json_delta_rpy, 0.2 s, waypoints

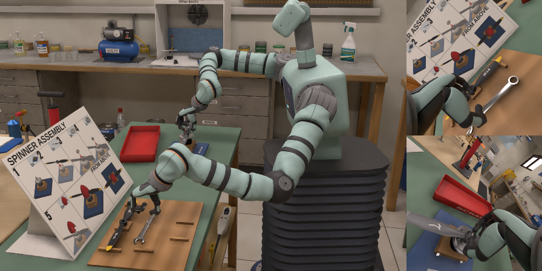R 495 -68 87, 0 0 -100, 87 -49 0, 6, tips 15 26 91, 15 52 92, 5 36 62. L 588 466 47, 1 0 -100, -98 19 -1, 14, tips 14 -20 91, 14 -58 91, 5 -37 62. Base. Camera 416 1499 683, 1 -93 -36, -100 0 -1

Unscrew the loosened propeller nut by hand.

{"right": {"position": {"x": 1.1, "y": 0.4, "z": 0.1}, "rotation": {"roll": 0.0, "pitch": 0.1, "yaw": 13.1}, "grip": 0.05, "thumb": {"thumb_x": -0.6, "thumb_y": -0.2, "thumb_z": 0.1}, "index": {"index_x": 0.5, "index_y": -5.0, "index_z": 0.0}, "middle": {"middle_x": 0.0, "middle_y": 0.2, "middle_z": -0.3}}, "left": {"position": {"x": 0.1, "y": 0.3, "z": -0.1}, "rotation": {"roll": 0.1, "pitch": 0.2, "yaw": 0.8}, "thumb": {"thumb_x": -0.1, "thumb_y": 0.1, "thumb_z": 0.0}, "index": {"index_x": 1.3, "index_y": -1.4, "index_z": 0.9}, "middle": {"middle_x": 0.0, "middle_y": 0.0, "middle_z": 0.1}}, "base": {"forward": 0.1, "left": 0.0, "turn_left": 0.0}}
